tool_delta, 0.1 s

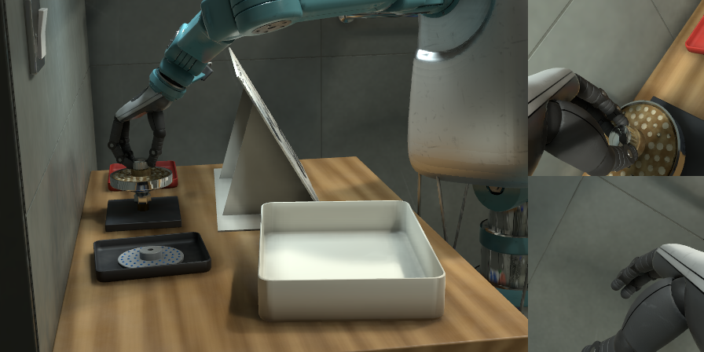R 369 415 1939, -36 84 41, -21 -50 84, 70, tips 15 4 125, 21 89 125, 4 90 125. L -224 357 1450, 1 100 0, 98 -1 -20, 21, tips 15 -30 124, 22 -65 125, 3 -66 125. Base. Camera 465, -1 26 97, 100 2 0

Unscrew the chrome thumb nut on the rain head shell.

R500500500500500500499t500500499i500500500m500500500 L500499499500500448485t502485496i499512497m500505498 B500500500
